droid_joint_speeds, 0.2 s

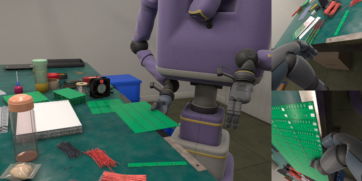R joints -19 25 -55 95 -80 -55 -75, 252 -171 794, 98 -3 18, 18 0 -98, 0, tips 17 34 105, 26 45 106, 7 45 106. L joints 24 35 -72 120 -5 -82 76, 334 122 853, 0 0 -100, -100 0 0, 83, tips 17 11 104, 26 -92 107, 7 -92 107. Torso joints 442. Camera 1093 103 1135, -89 -37 -28, -39 92 3

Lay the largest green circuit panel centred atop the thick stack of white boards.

[-0.01, 0.12, 0.08, 0.23, 0.17, 0.05, -0.17, 1.00, 0.000, 0.000, 0.000, 0.000, 0.000, 0.000, 0.000, 0.000, 0.000, 0.00, 0.00, 0.00, 0.00, 0.00, 0.00, 0.00, 0.00, 0.000, 0.000, 0.000, 0.000, 0.000, 0.000, 0.000, 0.000, 0.000, 0.000]
